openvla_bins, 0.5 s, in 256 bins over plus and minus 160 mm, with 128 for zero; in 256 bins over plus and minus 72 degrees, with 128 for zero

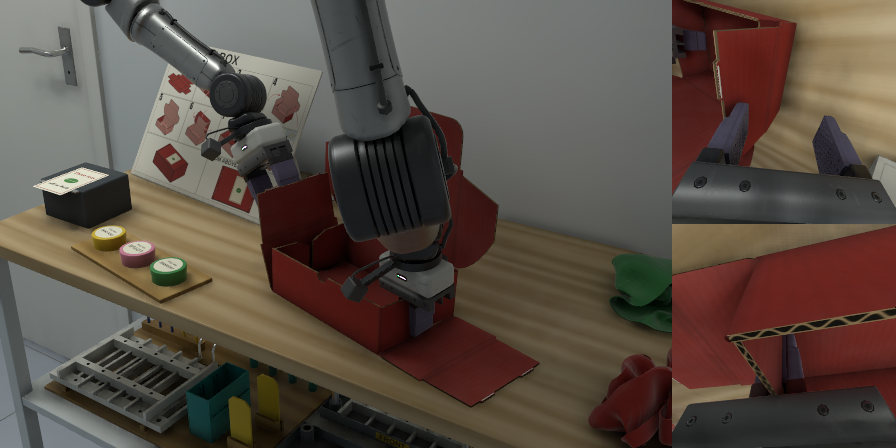R 115 138 1136, 8 88 47, -66 -31 68, 3. L -94 -51 1312, 38 92 -5, -54 27 80, 68. Base. Camera 1472, 0 -91 -42

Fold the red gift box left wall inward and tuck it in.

128 128 128 128 128 128 1 161 158 100 128 128 128 185 128 128 128
